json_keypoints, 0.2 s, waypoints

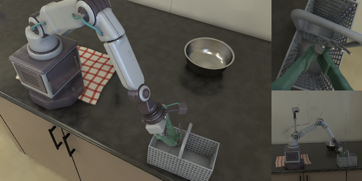R 554 -69 121, 51 11 -85, 20 -98 -1, 5. Camera 652 -503 825, -32 59 -74, 88 48 1
{"arm": {"points": [493.1, -82.7, 222.9, 551.8, -56.9, 120.8, 556.9, -81.2, 120.6]}}

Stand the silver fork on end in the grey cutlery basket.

{"arm": {"points": [493.4, -82.9, 218.4, 553.6, -59.7, 116.7, 557.7, -79.2, 116.6]}}
